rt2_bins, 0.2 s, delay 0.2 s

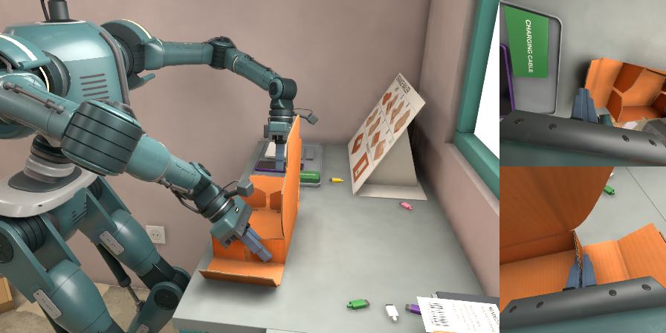R 495 -110 25, 70 2 -71, 3 -100 0, 2. L 463 239 75, 2 -29 -96, 1 -96 29, 0. Base. Camera 646 -848 519, -22 90 -37, 97 23 -1

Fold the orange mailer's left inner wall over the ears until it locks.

0 128 128 128 128 128 128 255 128 117 109 128 128 128 254 128 128 128
